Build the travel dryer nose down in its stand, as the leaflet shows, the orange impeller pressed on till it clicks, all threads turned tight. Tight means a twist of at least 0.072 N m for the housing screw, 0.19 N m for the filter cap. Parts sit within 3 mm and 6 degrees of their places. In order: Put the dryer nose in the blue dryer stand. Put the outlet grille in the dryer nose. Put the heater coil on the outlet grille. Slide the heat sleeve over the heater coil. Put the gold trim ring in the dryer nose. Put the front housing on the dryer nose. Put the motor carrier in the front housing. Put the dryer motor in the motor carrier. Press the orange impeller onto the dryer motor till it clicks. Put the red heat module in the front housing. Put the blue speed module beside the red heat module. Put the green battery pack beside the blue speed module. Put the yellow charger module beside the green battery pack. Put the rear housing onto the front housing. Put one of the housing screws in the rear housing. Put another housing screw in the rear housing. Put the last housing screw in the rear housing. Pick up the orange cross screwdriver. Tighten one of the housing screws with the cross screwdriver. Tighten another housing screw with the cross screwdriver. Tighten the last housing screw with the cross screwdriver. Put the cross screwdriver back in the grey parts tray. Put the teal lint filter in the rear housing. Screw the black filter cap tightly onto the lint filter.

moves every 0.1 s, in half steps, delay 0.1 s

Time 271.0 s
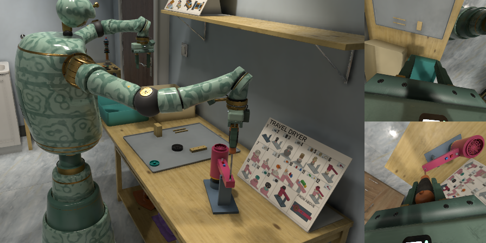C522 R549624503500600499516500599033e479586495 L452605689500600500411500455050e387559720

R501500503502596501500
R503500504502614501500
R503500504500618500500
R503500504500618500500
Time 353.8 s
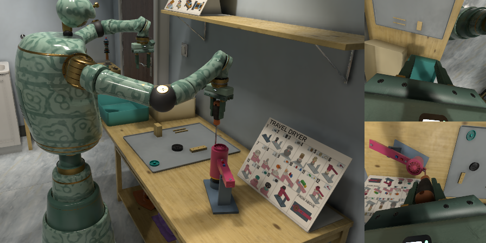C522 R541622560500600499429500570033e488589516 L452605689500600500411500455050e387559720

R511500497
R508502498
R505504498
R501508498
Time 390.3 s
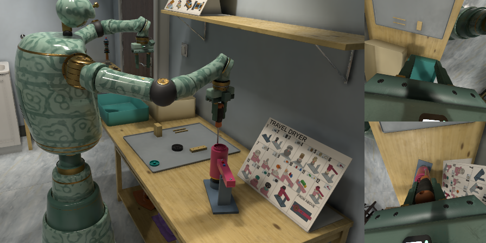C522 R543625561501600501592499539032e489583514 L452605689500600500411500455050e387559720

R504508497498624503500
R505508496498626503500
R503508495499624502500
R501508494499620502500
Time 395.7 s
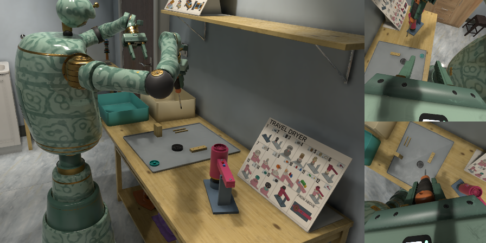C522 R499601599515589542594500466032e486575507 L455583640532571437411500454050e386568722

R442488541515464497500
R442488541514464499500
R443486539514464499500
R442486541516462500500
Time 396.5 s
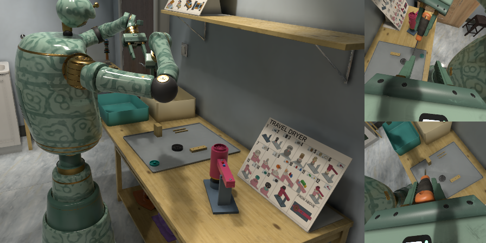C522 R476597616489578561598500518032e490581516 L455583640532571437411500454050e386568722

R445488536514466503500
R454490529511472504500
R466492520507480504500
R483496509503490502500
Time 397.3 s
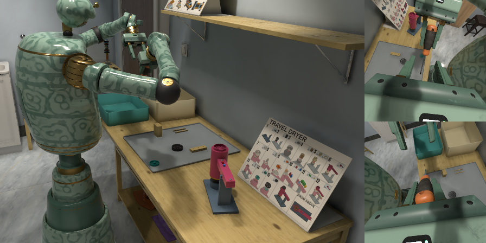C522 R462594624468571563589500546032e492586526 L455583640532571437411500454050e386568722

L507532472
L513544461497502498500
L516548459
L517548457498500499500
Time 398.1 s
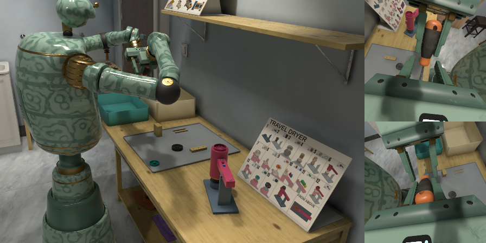C522 R462594624468571563589500546032e492586526 L460598627533569435411500455050e397575717

hold
hold
L497498501500500500460
L500498500500500500460
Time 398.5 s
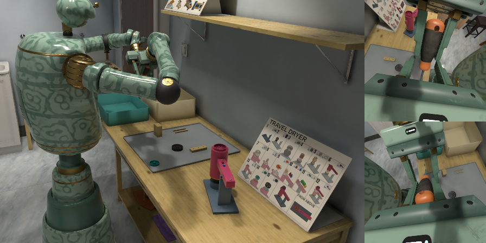C522 R462594625468571563589500546032e492586526 L461600625533569435411500455050e399576717

L500498500500500500460
L498498499500500500490
L498500499500500500490
L498500499500500500490
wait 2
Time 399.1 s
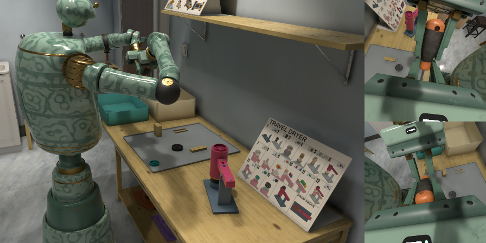C522 R462594624468571563589500546032e492586526 L461600625533569435411500455026e399576716

hold
hold
R499500502500500500524
hold
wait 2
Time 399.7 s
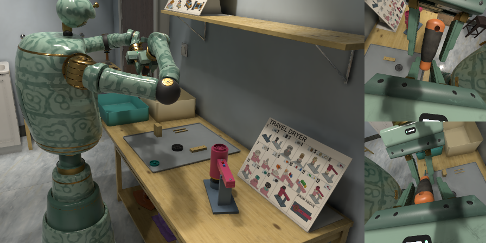C522 R462594625467571563589500546056e492586526 L461600625533569435411500455026e399576716

R501492494
R507482483
R514468471
R520456461
R523446451
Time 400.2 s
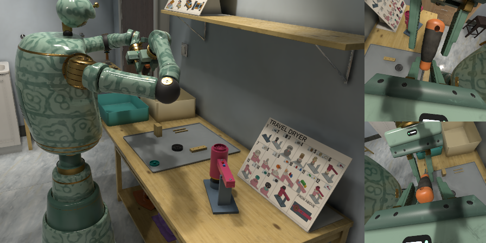C522 R464591622467571563589500546056e491584524 L461600625533569435411500455026e399576716

R525440447
R526456453497500498500 L501506503502496501500
R527490469490500494500 L505518507503488502500
R531520478483500490500 L511534513507478504500
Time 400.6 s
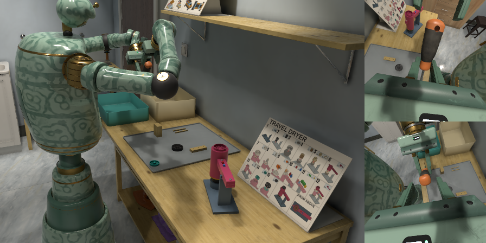C522 R469580611468571562589500546056e490578516 L461600625533569436411500454026e399576716

R541536477475500488500 L517550519509470508500
R549540470469500485500 L518558521511466509500
R551542467466500483500 L518560521513464510500
R553542468467500481500 L517560523512462511500
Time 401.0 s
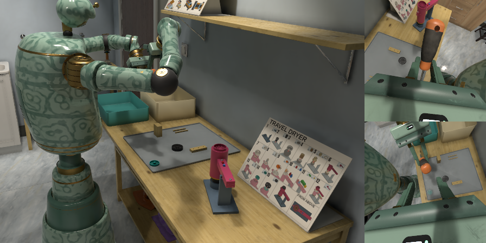C522 R479587605475585547589500546056e490573516 L465612629543575450424500435026e400576716

R553542468467500481500 L517560523512462511500
R554542466467502481500 L517562523509462512500
R552542465467502481500 L517562523509462512500
R551540467467500481500 L515562522508462514500
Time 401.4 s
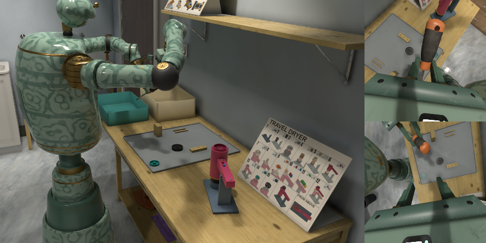C522 R490596598487596525589500545056e490570518 L469625634547582468444500417026e405578713

R551538467469500482500 L513560521508464514500
R543532472472500484500 L512560523507464513500
R533524477479500488500 L512560523504462514500
R519514486486500492500 L513562521504462514500
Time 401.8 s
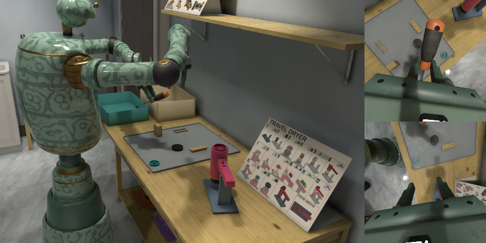C522 R499603592497600507589500545056e491568520 L472636638546587483465500406026e409580709

L512562520503464515500
R501500498 L512560520503464515500
L512560520501464514500e524514474
L512562520501462514500
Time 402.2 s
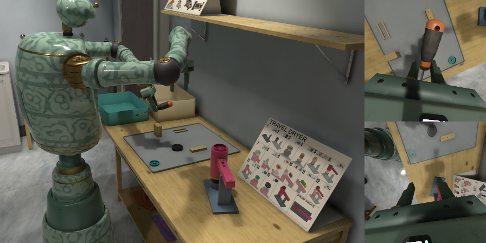C522 R502605591500600500589500545056e491568522 L475651643537593498495500400026e416585703

L511560518498462515500
L511560518498464515500
L510560519497464514500
L510562519497464514500
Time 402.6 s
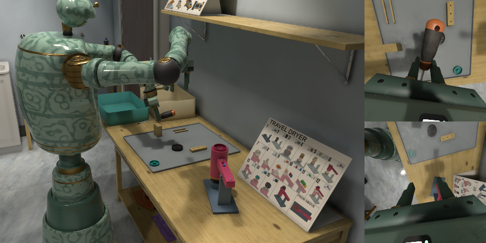C522 R502605591500600500589500545056e491568522 L478664647526596506522500402026e420591697

L511562518495462513500
L512562516495464513500
L512562516493464512500
L512562516493464512500
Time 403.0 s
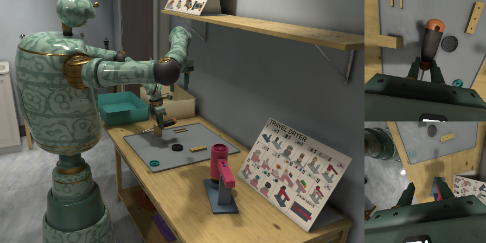C522 R502605591500600500589500545056e491568522 L480678651514599508547500412026e422599691

L512564516491464511500
L509558512492468509500
L507548508494476506500
L504530505496486503500
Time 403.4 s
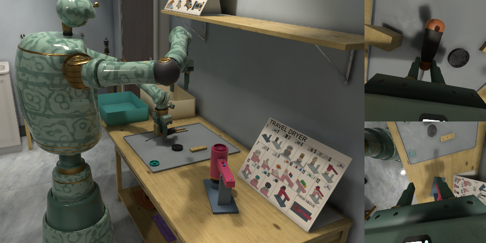C522 R502605591500600500589500545056e491568522 L483691654504600504567500426026e423607684

L501514503
hold
hold
hold
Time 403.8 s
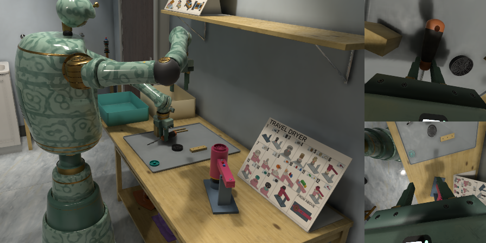C522 R502605591500600500589500545056e491568521 L483694654503600503570500429026e423608683

hold
hold
L500496500
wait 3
L498500499
L498506499
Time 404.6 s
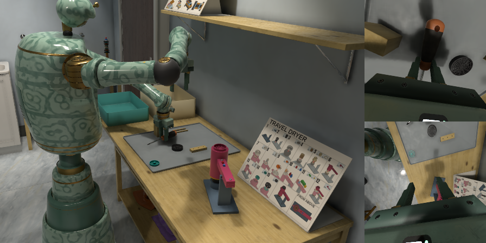C522 R502605591500600500589500545056e491568521 L483694654503600503570500429026e423608683

L498510499
L500510500
L500510500
L500510500
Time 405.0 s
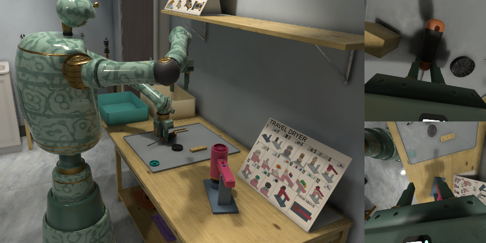C522 R502605591500600500589500545056e491568521 L483696654503600503570500429026e423609682

L498510499
L498510499500498500500
L498510499
hold
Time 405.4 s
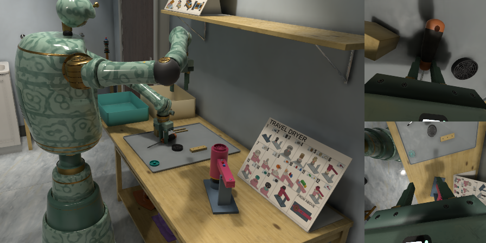C522 R502605591500600500589500545056e491568521 L483698654503600503571500429026e423610681

L500500500
hold
hold
hold
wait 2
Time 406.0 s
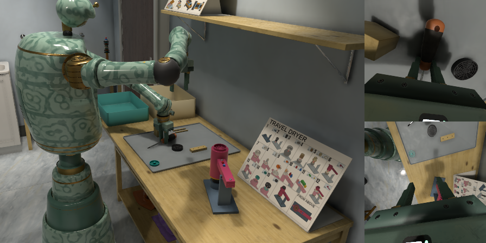C522 R502605591500600500589500545056e491568521 L483698654503600503571500429026e423610681

R493520501500492500500 L500500500500500500518
R485546503500484500460 L500498500
R475574504500476500460 L498486499
R469592506500470500470 L498472499
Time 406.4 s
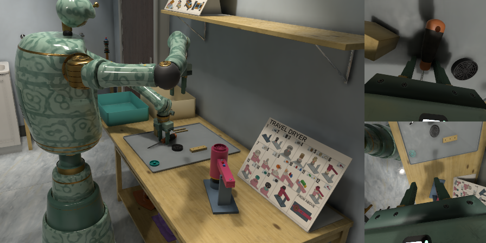C522 R499614591500600500584500554017e491574521 L483697654503600503571500429044e423610681

R467602506500466500500 L499458502
R466602508500464500500 L498450503
R466604508500464500500 L489444512
R467604506500464500500e484584500 L476442526
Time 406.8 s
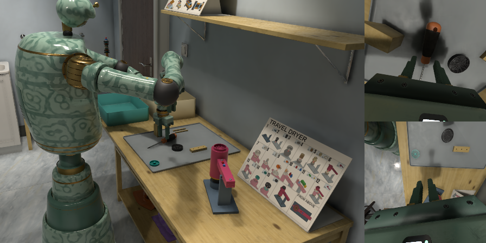C522 R493636593500600500568500574015e490590521 L482687655504600503571500429044e422604687

R467604506501464498500 L459434544499500502500
R464604507503466499500 L447428557498500503500
R466602508500466500500 L441424563
R467604506500466500500 L439426567496500503500
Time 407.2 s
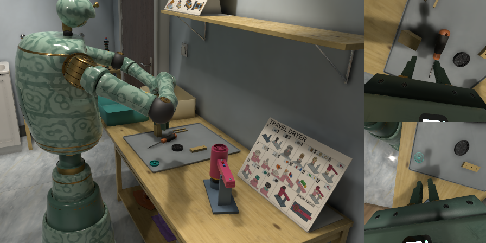C522 R486655594500600500550500587015e487602522 L474675664503600503571500429044e417597698

R467604506501466498500 L438428569
R467604506501466498500 L437430570498500503500
R468602507500468500500 L437430568497500505500
R472596505500470500500 L440434565
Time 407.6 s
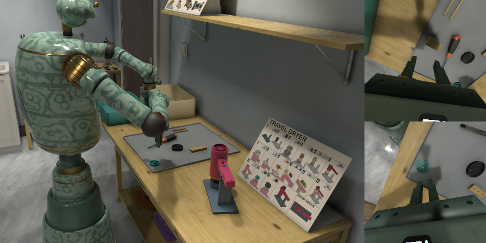C522 R479680596500600500524500597015e478620524 L460658680502600501571499429044e398585716

R477578503501478498500 L452448553
R485554503501486498500e475532504 L465462538
R493530501501492498500 L482480520
L493492508
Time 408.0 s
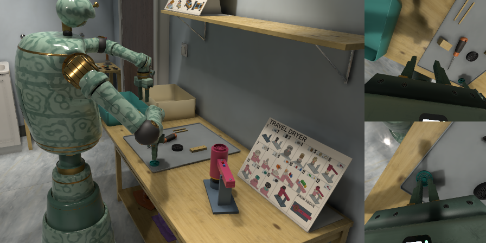C522 R475692596500600500512500599015e474626525 L453650688501600500571499429044e389581721

hold
L500500500499500502500
hold
hold
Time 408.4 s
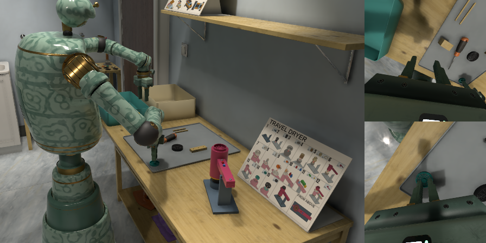C522 R475693596500600500511500599015e473626525 L452650689500600500571500429044e388580721

R499510497
R498522495
R497526496
R498520499
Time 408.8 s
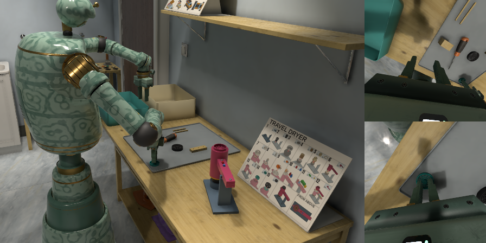C522 R475696596500600500511500599015e472628525 L452650689500600500571500429044e389580721

R500512500
R500506500500500500510
hold
hold
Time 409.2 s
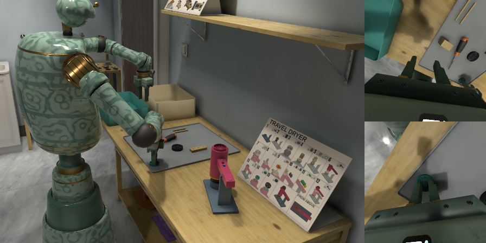C522 R475698596500600500511500599020e471628525 L452650689500600500571500429044e389580721

hold
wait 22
R500484500
R501468498
R511458492
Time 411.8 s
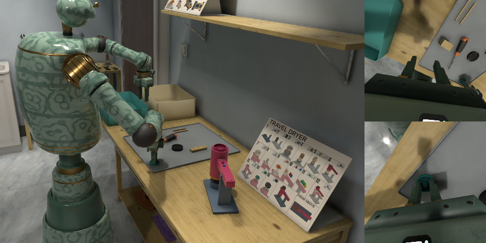C522 R475696596500600500511500599021e472628525 L452650689500600500571500429044e389580721

R524454481499500502500
R543446469497500501500
R559436460496498500500
R569430454496498500500
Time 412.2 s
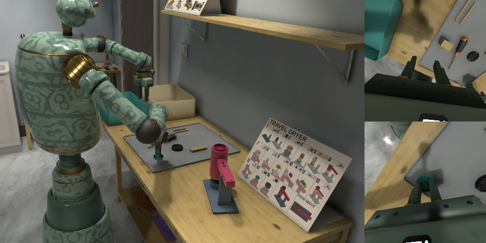C522 R484684590500600499511501599021e477620519 L452650689500600500571500429044e389580721

R571432451495498502500
R572434449
R574436450496498500500
R575436448496498500500
